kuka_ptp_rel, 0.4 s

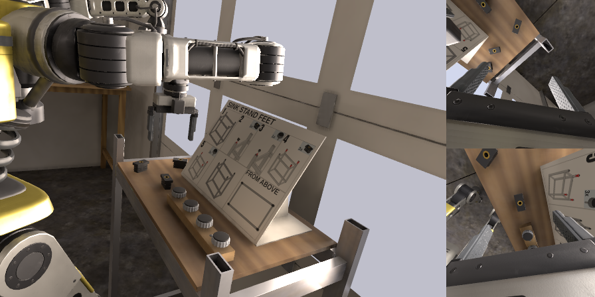R joints 96 42 -100 116 -89 83 -158, 382 -139 163, 0 0 -100, 78 -62 0, 110. L joints 107 12 -91 72 -75 97 -119, 489 25 306, 0 0 -100, 0 100 0, 110. Torso joints 396. Base. Camera -346 -613 421, 88 37 -30, 42 -89 14

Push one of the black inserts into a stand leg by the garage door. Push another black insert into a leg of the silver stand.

R: PTP_REL {A1 -1.54, A2 -0.19, A3 -0.87, A4 -0.27, A5 -1.86, A6 -1.19, A7 0.07}
R: GRIP(75.9)
L: PTP_REL {A1 -1.62, A2 -0.18, A3 -0.50, A4 0.67, A5 -0.21, A6 -0.64, A7 0.13}
L: GRIP(76.2)
